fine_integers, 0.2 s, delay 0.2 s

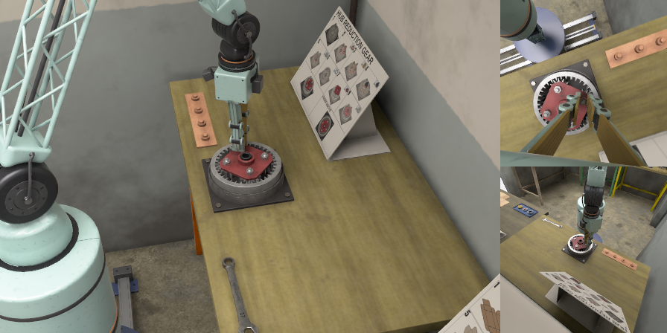R 257 -520 896, 0 -1 -100, 89 -46 0, 16. Camera -1043 -289 1938, 74 -15 -65, -21 -98 -1
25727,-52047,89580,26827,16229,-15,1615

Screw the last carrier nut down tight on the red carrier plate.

26005,-52259,89574,30553,7071,-23,852
